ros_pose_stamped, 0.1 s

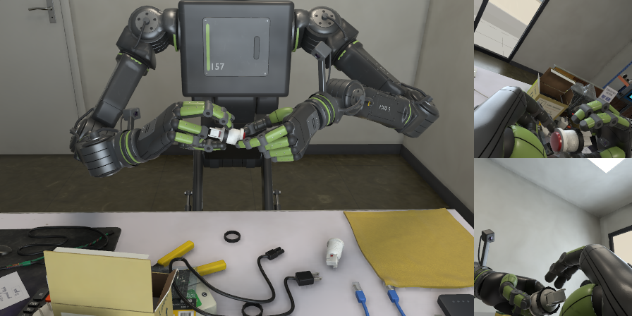R 495 -35 246, 0 97 -23, 41 21 89, 42, tips 15 18 124, 24 75 125, 7 75 125, -10 42 62, -21 38 57. L 497 2 237, -1 -96 -28, -100 1 3, 15, tips 16 -25 124, 15 -66 125, 7 -45 63, -10 -43 56, -22 -42 51. Camera 1144 -31 499, -91 3 -42, 3 100 1
right_pose: {position: {x: 0.4947, y: -0.0349, z: 0.2458}, orientation: {x: -0.162, y: -0.767, z: -0.607, w: 0.130}}
right_gripper: {position: 0.0419}
right_thumb: {thumb_x: 0.0150, thumb_y: 0.0182, thumb_z: 0.1245}
right_index: {index_x: 0.0241, index_y: 0.0751, index_z: 0.1255}
right_middle: {middle_x: 0.0066, middle_y: 0.0749, middle_z: 0.1249}
right_ring: {ring_x: -0.0098, ring_y: 0.0416, ring_z: 0.0624}
right_little: {little_x: -0.0210, little_y: 0.0384, little_z: 0.0574}
left_pose: {position: {x: 0.4968, y: 0.0018, z: 0.2372}, orientation: {x: 0.569, y: -0.561, z: 0.416, w: 0.433}}
left_gripper: {position: 0.0153}
left_thumb: {thumb_x: 0.0156, thumb_y: -0.0251, thumb_z: 0.1240}
left_index: {index_x: 0.0148, index_y: -0.0658, index_z: 0.1252}
left_middle: {middle_x: 0.0069, middle_y: -0.0450, middle_z: 0.0625}
left_ring: {ring_x: -0.0104, ring_y: -0.0428, ring_z: 0.0559}
left_little: {little_x: -0.0221, little_y: -0.0421, little_z: 0.0510}

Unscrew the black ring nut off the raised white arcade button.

right_pose: {position: {x: 0.4945, y: -0.0348, z: 0.2458}, orientation: {x: -0.305, y: -0.721, z: -0.572, w: 0.245}}
right_gripper: {position: 0.0421}
right_thumb: {thumb_x: 0.0149, thumb_y: 0.0186, thumb_z: 0.1245}
right_index: {index_x: 0.0240, index_y: 0.0752, index_z: 0.1255}
right_ring: {ring_x: -0.0098, ring_y: 0.0416, ring_z: 0.0644}
right_little: {little_x: -0.0213, little_y: 0.0386, little_z: 0.0589}
left_pose: {position: {x: 0.4956, y: 0.0010, z: 0.2390}, orientation: {x: 0.504, y: -0.601, z: 0.536, w: 0.311}}
left_gripper: {position: 0.0002}
left_thumb: {thumb_x: 0.0177, thumb_y: -0.0503, thumb_z: 0.1159}
left_index: {index_x: 0.0190, index_y: -0.0428, index_z: 0.1171}
left_ring: {ring_x: -0.0106, ring_y: -0.0429, ring_z: 0.0556}
left_little: {little_x: -0.0217, little_y: -0.0421, little_z: 0.0511}
